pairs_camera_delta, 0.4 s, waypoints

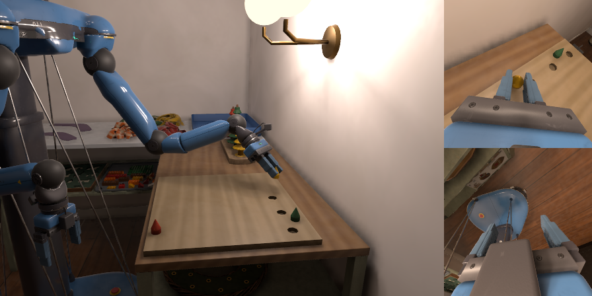R -442 280 838, -1 96 29, -31 27 -91, 94. L 187 82 1060, 60 75 -26, -61 23 -76, 26. Base. Camera 1276, 1 -96 -29

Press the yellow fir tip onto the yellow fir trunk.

R: position x=+0 y=+0 z=+0 | L: position x=-3 y=-4 z=+5 rotation rx=+0.0 ry=-0.9 rz=-0.3 grip=-26 | base forward=+0 left=+0 turn_left=+0.0
